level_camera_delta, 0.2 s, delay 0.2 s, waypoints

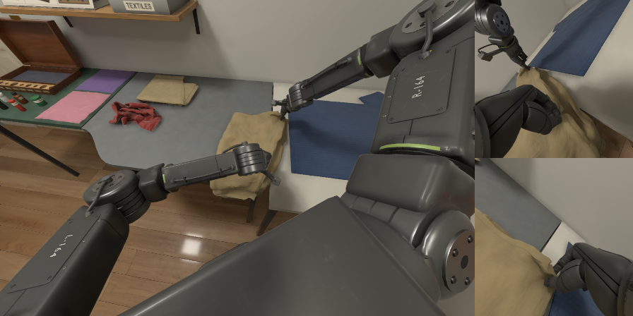R 200 474 565, -6 100 4, 17 -3 99, 0, tips 13 31 105, 14 43 105, 5 38 53, -8 35 48, -18 34 43. L 87 488 294, 1 100 0, -50 0 -87, 0, tips 15 -38 102, 17 -49 104, 7 -45 106, -11 -42 102, -23 -44 92. Base. Head -26 54. Camera 535, 0 82 58, 100 0 0

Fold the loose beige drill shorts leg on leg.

R495471504503498504500t505537479i508466477m500500500r499501499l500500501 L496478502500500501501t503473483i499514494m497512494r500500500l500500500 B500500500 E498500
